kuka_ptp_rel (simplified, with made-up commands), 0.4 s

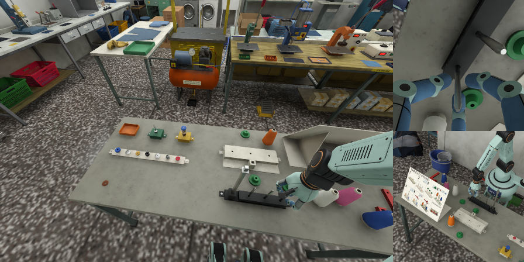R joints 18 7 137 7 26 -24, 283 -101 891, 1 -1 -100, 100 0 1, 21, tips 0 -19 146, 16 9 146, -16 9 147. Torso joints 239. Base. Camera 51 222 1483, 65 10 -76, 15 -99 0

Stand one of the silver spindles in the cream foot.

PTP_REL {A1 0.04, A2 -0.03, A3 0.01, A4 0.01, A5 0.03, A6 -0.05}
GRIP(9.7)
SET_thumb({thumb_x 0.0, thumb_y 6.6, thumb_z 0.1})
SET_index({index_x -5.6, index_y -4.1, index_z 0.2})
SET_middle({middle_x 6.2, middle_y -4.4, middle_z 0.2})
